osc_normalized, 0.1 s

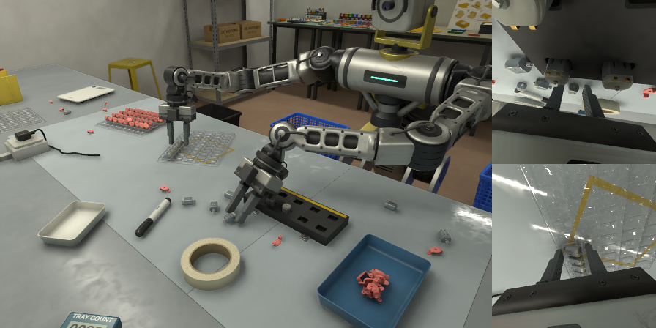R 462 -506 23, 15 8 -98, -50 86 0, 41. L 610 -95 16, 62 -17 -77, 26 97 0, 34. Base. Camera 1046 352 486, -64 -60 -48, -68 73 -2

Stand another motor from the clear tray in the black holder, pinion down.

[0.000, 0.000, 0.000, 0.000, 0.000, 0.000, 0.97, 0.000, 0.000, 0.000, 0.000, 0.000, 0.000, 1.00, 0.000, 0.000, 0.000]
